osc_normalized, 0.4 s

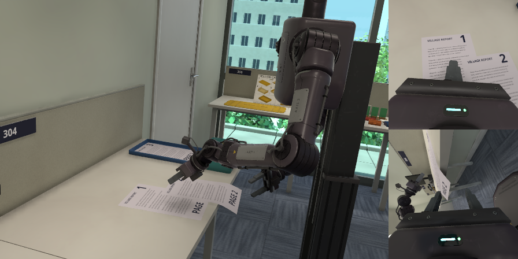R 148 -197 -8, 75 56 -35, -28 -20 -94, 60. L 463 46 84, 68 -24 -69, -33 -94 0, 0. Base. Camera 305 1292 602, 7 -97 -25, -99 -10 9

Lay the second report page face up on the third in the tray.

[0.232, 0.164, 0.003, 0.000, 0.000, 0.000, -0.08, 0.000, 0.000, 0.000, 0.000, 0.000, 0.000, 0.98, 0.000, 0.000, 0.000]
